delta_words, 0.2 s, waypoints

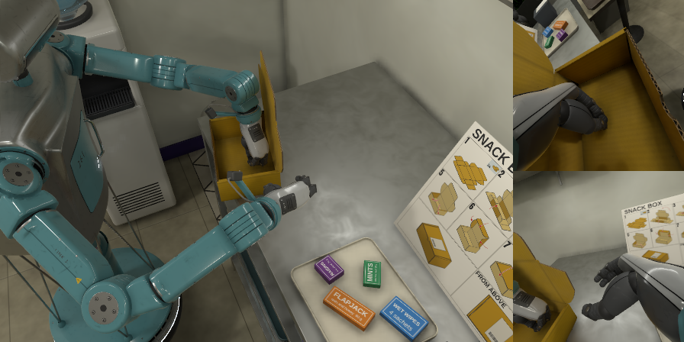R -4 784 684, -13 57 81, 99 0 16, 49, tips 15 15 125, 21 79 126, 4 79 126. L -91 924 900, -18 94 28, -52 -34 78, 0, tips 13 -42 125, 20 -47 122, 4 -47 123. Base. Camera 1788, -6 73 68, 100 8 0

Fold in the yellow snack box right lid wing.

R right 44 down 3 away 27 tipnear 1 ccw 2 tipright 2 open 1t500500500i500501500m500501501 L left 1 down 10 away 5 tipleft 1t506469484i500512494m501506497 B500500500
